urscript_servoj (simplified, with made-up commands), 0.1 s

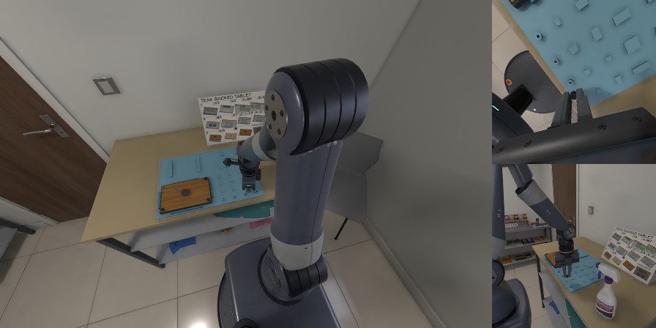R joints -6 23 115 0 42 -69, 375 31 61, 0 0 -100, 96 -27 0, 12. Torso joints 429. Base. Camera 14 134 676, 61 -16 -77, -25 -97 0
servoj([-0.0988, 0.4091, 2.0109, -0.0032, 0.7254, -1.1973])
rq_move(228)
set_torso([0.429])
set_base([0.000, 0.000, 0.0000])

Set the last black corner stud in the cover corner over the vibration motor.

servoj([-0.2046, 0.4158, 1.9465, 0.0004, 0.7842, -1.0945])
rq_move(240)
set_base([0.000, 0.000, -0.0003])
